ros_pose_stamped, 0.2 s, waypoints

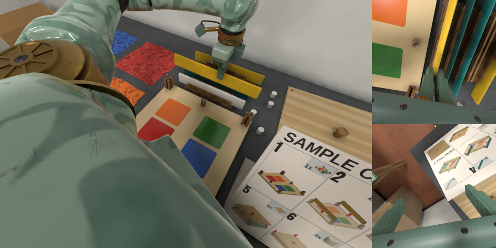R 462 -334 337, 0 0 -100, 0 100 0, 110. L 468 338 142, 2 1 -100, 92 38 2, 5. Base. Head 55 58. Camera 126 57 508, 30 44 -85, 82 -57 0
right_pose: {position: {x: 0.4616, y: -0.3339, z: 0.3366}, orientation: {x: 0.001, y: -1.000, z: 0.000, w: 0.000}}
right_gripper: {position: 0.1100}
left_pose: {position: {x: 0.4680, y: 0.3382, z: 0.1424}, orientation: {x: 0.556, y: 0.831, z: 0.009, w: 0.003}}
left_gripper: {position: 0.0050}
base: {forward: 0.0000, left: 0.0000, turn_left: 0.000}
head: {pan: 0.961, tilt: 1.011}

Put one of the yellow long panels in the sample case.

right_pose: {position: {x: 0.4615, y: -0.3338, z: 0.3361}, orientation: {x: 0.000, y: -1.000, z: -0.001, w: 0.000}}
left_pose: {position: {x: 0.4383, y: 0.3228, z: 0.1369}, orientation: {x: 0.556, y: 0.831, z: 0.006, w: 0.001}}
left_gripper: {position: 0.0000}
